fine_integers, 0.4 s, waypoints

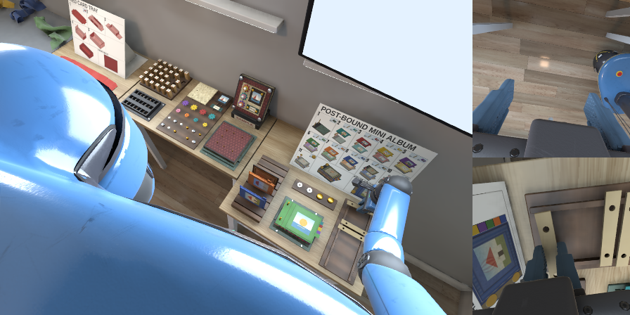R 565 -248 47, 0 0 -100, -100 -9 0, 17. L 258 698 200, 0 0 -100, 0 -100 0, 94. Base. Camera 86 34 938, 40 25 -88, 54 -84 0
56546,-24820,4711,-23168,21211,-11,1677,25832,69762,20018,-31416,-2,15,9400,0,0,0

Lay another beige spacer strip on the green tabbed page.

50708,-17733,8227,-27659,14936,88,5,25785,69787,20012,-31417,-1,3,9400,5,1,0
